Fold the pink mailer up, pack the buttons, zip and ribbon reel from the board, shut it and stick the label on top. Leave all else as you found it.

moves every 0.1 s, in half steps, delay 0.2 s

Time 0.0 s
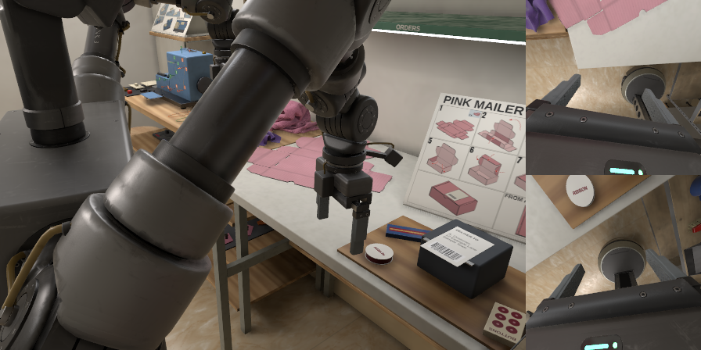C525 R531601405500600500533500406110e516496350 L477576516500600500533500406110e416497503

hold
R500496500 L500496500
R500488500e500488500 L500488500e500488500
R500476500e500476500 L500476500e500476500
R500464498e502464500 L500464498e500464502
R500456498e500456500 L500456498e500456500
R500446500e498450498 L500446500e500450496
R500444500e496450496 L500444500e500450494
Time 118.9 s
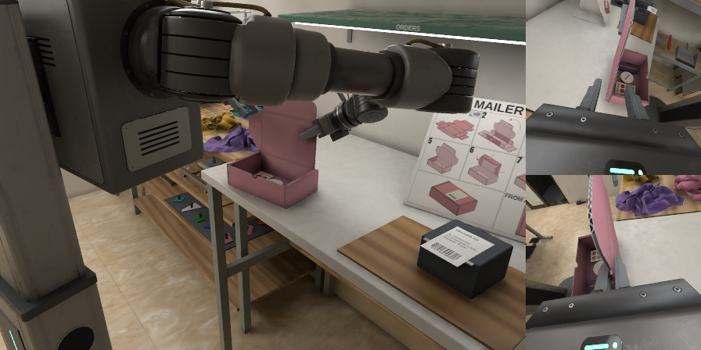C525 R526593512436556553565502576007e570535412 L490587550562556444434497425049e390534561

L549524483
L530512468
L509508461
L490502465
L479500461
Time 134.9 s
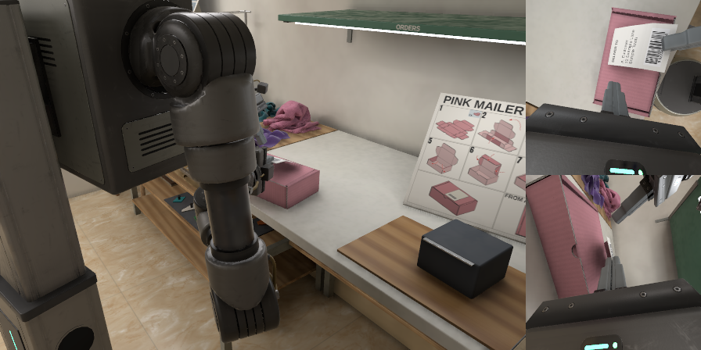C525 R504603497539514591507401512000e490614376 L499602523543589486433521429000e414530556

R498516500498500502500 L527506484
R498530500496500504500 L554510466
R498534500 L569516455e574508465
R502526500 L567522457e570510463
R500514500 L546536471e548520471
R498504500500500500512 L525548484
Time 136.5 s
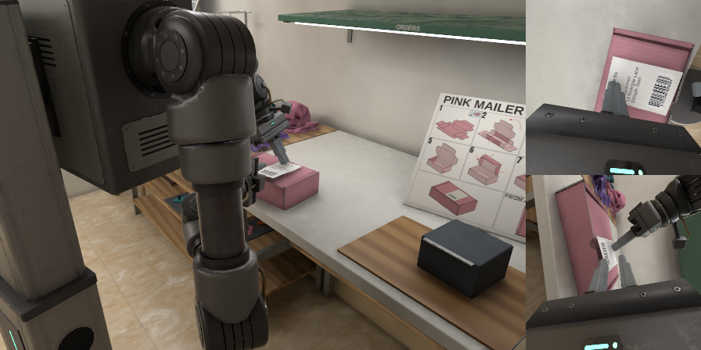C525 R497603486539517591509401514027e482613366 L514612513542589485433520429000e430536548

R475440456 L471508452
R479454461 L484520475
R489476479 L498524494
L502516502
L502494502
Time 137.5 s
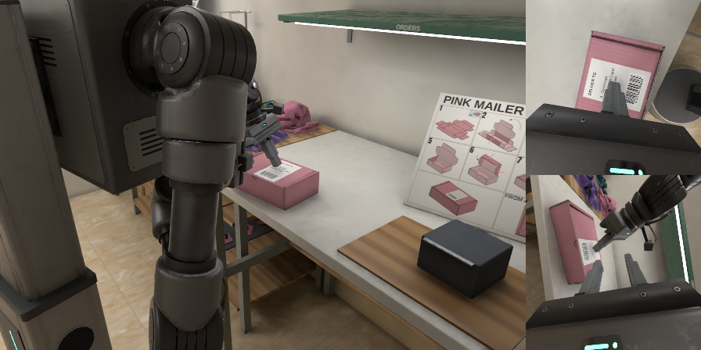C525 R492588476539517591509401514040e469611361 L507610502542589486433521429000e429536548

L498526498
L500516502
L500490500
L498470506500500500515
L486446529502500502500
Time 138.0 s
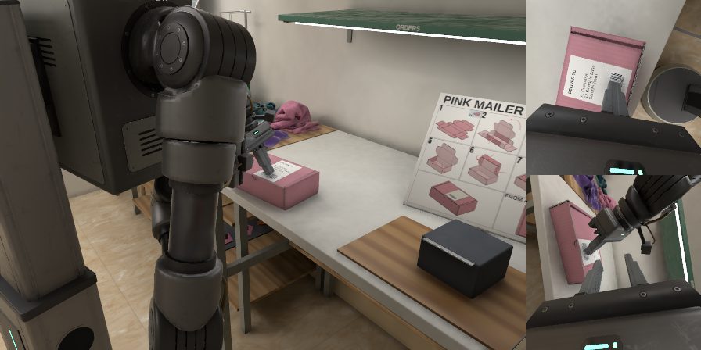C525 R492588476539517591509401514040e469611361 L503613498543589486433521429000e429539548

L470432558504500504531
L461426573504498506500
L459426577504498506515
L464438567504498506500e457440523
L473452550504500504500e467450516
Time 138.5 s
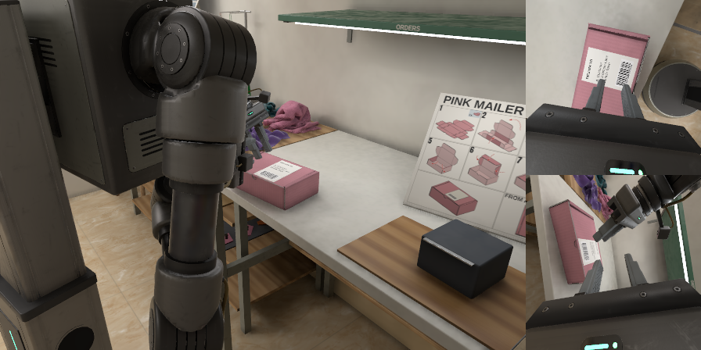C525 R492588476539517591509401514040e469611361 L498599509540591488433521429038e421526554

L486472527
L495490510500500502500
hold
hold
hold
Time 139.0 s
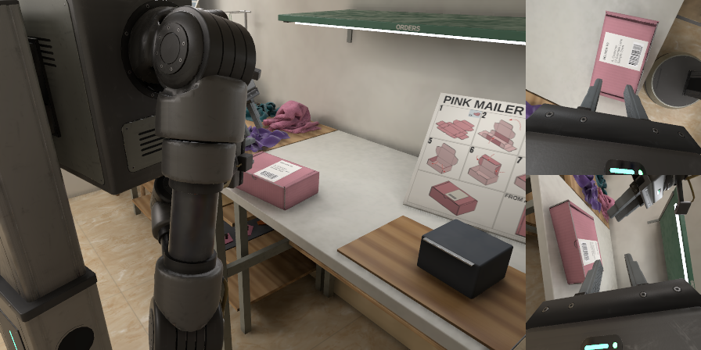C525 R492588476539517591509401514040e469611361 L493591517538592490433520429040e416519556

hold
hold
R498500500
L500500500
R498500500
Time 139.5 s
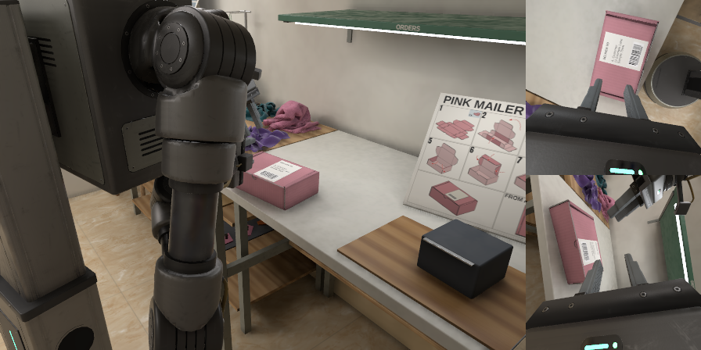C525 R492588476539517591509401514040e469611361 L493591517538592490433520429040e416519556

hold
hold
hold
hold
hold
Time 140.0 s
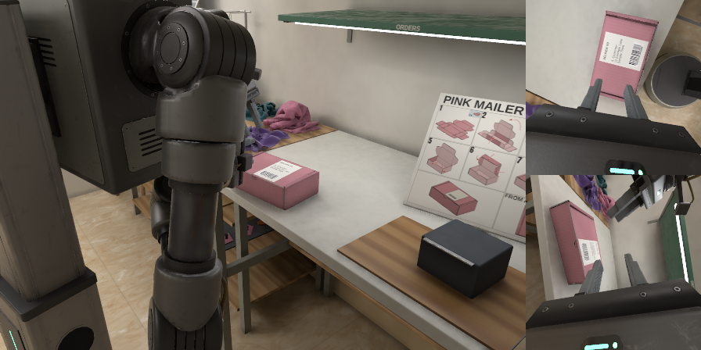C525 R491588476539517591509401514040e469611361 L493591517538592490433520429040e416519556

done
